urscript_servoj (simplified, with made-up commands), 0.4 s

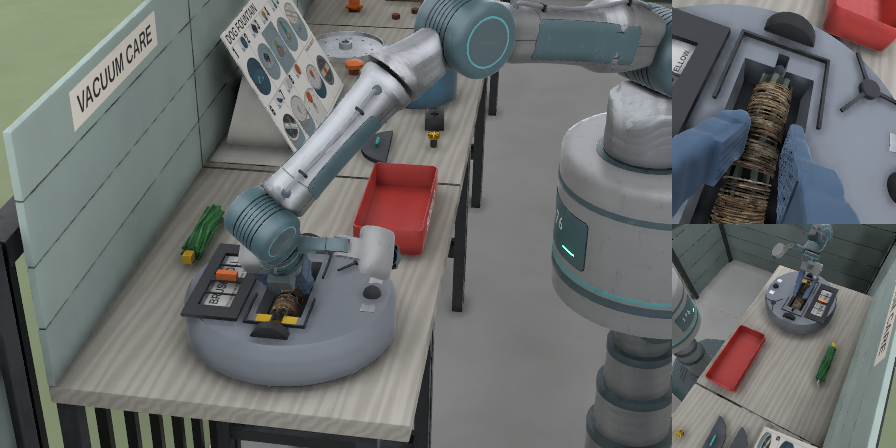R joints -23 69 58 -27 86 -37, 627 130 919, -27 -60 -75, -93 35 5, 28. Torso joints 263. Camera 790 1549 1815, -13 -86 -49, -99 16 -2
servoj([-0.3981, 1.1986, 1.0188, -0.4674, 1.4937, -0.6532])
rq_move(176)
set_torso([0.263])

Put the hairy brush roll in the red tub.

servoj([-0.3959, 1.2162, 1.0017, -0.4676, 1.4906, -0.6554])
